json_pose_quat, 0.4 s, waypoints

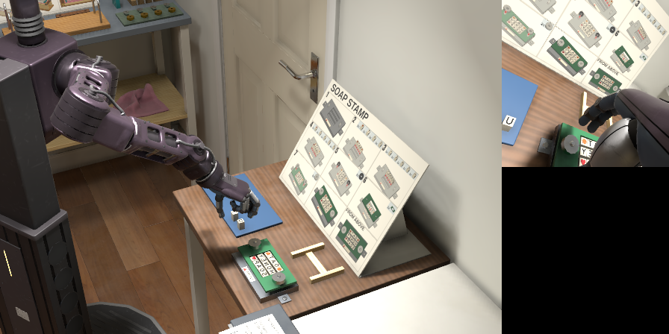R 96 -516 118, 0 0 -100, 60 -80 0, 50, tips 13 8 105, 20 70 105, 5 71 105, -8 33 55, -18 33 50. Base. Camera -953 -1270 1140, 68 46 -57, 55 -84 -3
{"arm": {"position": [0.096, -0.516, 0.118], "rotation": [0.001, -0.949, -0.316, 0.002], "gripper": 0.050, "thumb": [0.013, 0.008, 0.105], "index": [0.020, 0.070, 0.105], "middle": [0.005, 0.071, 0.105], "ring": [-0.008, 0.033, 0.055], "little": [-0.018, 0.033, 0.050]}, "base": [0.000, 0.000, 0.000]}

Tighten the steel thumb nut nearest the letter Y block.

{"done": true}
